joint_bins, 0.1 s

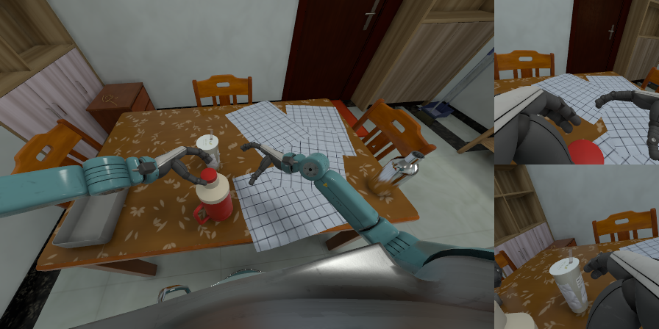R joints 9 28 -18 113 -125 44 -139, 456 -89 229, 3 86 -51, 100 -3 2, 96, tips 15 -27 115, 21 122 114, 4 123 114. L joints 84 51 -105 119 -139 19 -80, 425 41 281, -19 -73 -66, -97 24 1, 67, tips 15 -6 124, 21 -88 125, 4 -88 125. Torso joints 389. Base. Head -13 52. Camera 116 -17 678, 60 -14 -79, -22 -97 0

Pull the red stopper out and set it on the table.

118 126 123 120 143 108 112 255 128 129 129 128 126 130 128 127 129 139 127 128 133 142 143 132 178 128 128 128 128 128 128 128 128 128 128 128 128 128 128 128
